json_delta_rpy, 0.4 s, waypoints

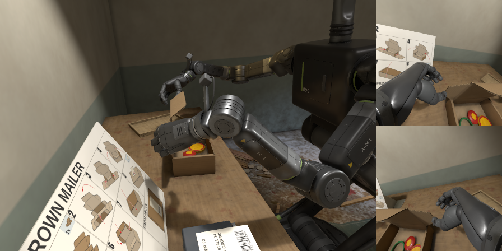R 576 -272 991, 21 76 -62, 96 -27 0, 31, tips 15 24 124, 21 70 125, 4 70 125, -12 71 122, -27 73 109. L 613 116 991, 6 -78 -62, -100 -8 0, 31, tips 15 -24 125, 21 -70 126, 5 -70 125, -12 -70 122, -27 -72 109. Base. Camera 646 714 1277, -13 -91 -39, -98 17 -6

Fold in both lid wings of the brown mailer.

{"right": {"position": {"x": -0.9, "y": 9.0, "z": -3.4}, "rotation": {"roll": 0.1, "pitch": 0.0, "yaw": 0.5}, "grip": 0.29, "thumb": {"thumb_x": 0.0, "thumb_y": 2.0, "thumb_z": 0.0}, "index": {"index_x": 0.0, "index_y": -2.0, "index_z": 0.0}, "middle": {"middle_x": 0.0, "middle_y": -3.0, "middle_z": 0.0}, "ring": {"ring_x": 0.0, "ring_y": -3.0, "ring_z": 0.0}, "little": {"little_x": 0.0, "little_y": -3.0, "little_z": 0.0}}, "left": {"position": {"x": -2.1, "y": -10.5, "z": -2.8}, "grip": 0.27, "thumb": {"thumb_x": 0.0, "thumb_y": -4.0, "thumb_z": 0.0}, "index": {"index_x": 0.0, "index_y": 4.0, "index_z": 0.0}, "middle": {"middle_x": -1.0, "middle_y": 2.0, "middle_z": 1.0}, "ring": {"ring_x": 0.0, "ring_y": 3.0, "ring_z": 0.0}, "little": {"little_x": 0.0, "little_y": 3.0, "little_z": 0.0}}}
